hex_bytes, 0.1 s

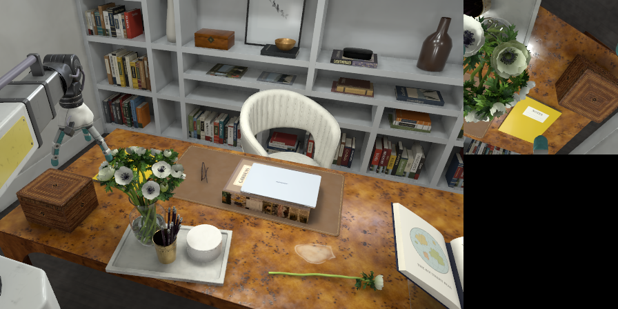R -417 548 845, 0 100 0, -95 0 31, 142, tips 0 -82 147, 71 41 147, -71 41 147. Camera 978, 1 55 84, 100 -2 0

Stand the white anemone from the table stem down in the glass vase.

75776780080C7E68720168008268007DA7E68008267E6800
